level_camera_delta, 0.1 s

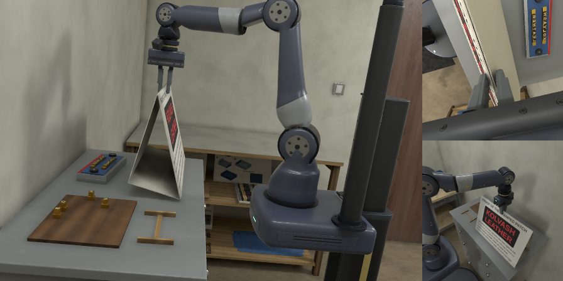R -135 140 1203, 0 100 0, -100 0 -4, 14. Base. Camera 1379, 3 23 97, 99 -11 0

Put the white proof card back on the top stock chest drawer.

R483508499500500500487 B500500500
